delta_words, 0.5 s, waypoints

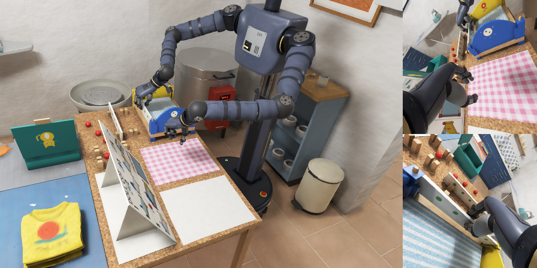R -219 754 1240, -14 98 17, -89 -4 -46, 2, tips 15 36 124, 23 53 124, 6 53 125, -9 38 59, -20 38 54. L -23 705 929, 0 100 0, 74 0 -67, 36, tips 15 -21 124, 23 -72 126, 6 -72 125, -10 -40 66, -22 -39 60. Base. Camera 859, 6 58 81, 99 -11 0

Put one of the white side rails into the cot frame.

R down 12 tipaway 0 close 2t503523490i498489495m499488493r500500499l500501501 L right 0 open 1t500501500i500500500r500500499l501500499 B500500500
